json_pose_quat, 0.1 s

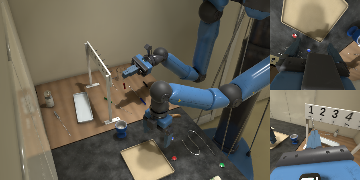R 548 -321 185, 99 -7 -7, -4 -95 30, 0. L 636 -50 66, 0 0 -100, 0 -100 0, 94. Base. Camera 1152 336 796, -56 -55 -62, -71 71 1
{"right": {"position": [0.548, -0.321, 0.185], "rotation": [0.127, 0.728, 0.086, 0.668], "gripper": 0.000}, "left": {"position": [0.636, -0.050, 0.066], "rotation": [0.000, -1.000, 0.000, 0.000], "gripper": 0.094}, "base": [0.000, 0.000, 0.000]}

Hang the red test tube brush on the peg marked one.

{"right": {"position": [0.561, -0.300, 0.182], "rotation": [0.080, 0.697, 0.050, 0.711]}}
